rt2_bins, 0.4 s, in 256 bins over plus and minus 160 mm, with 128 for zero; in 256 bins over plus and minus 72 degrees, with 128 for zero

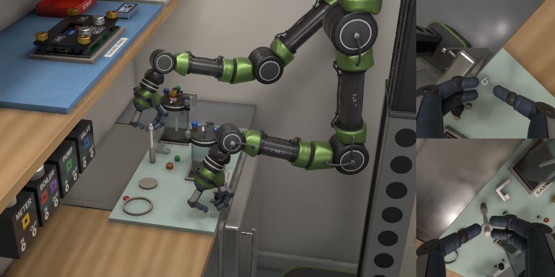R 678 69 142, -5 -6 -100, -67 -74 7, 13, tips 0 -15 129, 12 15 131, -12 14 131. L 417 333 43, -6 -5 -100, 81 58 -8, 22, tips 0 20 130, 12 -19 131, -12 -19 131. Base. Camera 124 1795 1117, 18 -85 -49, -98 -21 0

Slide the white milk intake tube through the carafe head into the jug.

0 128 128 128 128 128 128 255 128 129 127 128 127 127 128 127 127 128 128 128 128 128 128 210 128 128 128 128 128 128 128 128 128 128 128 128
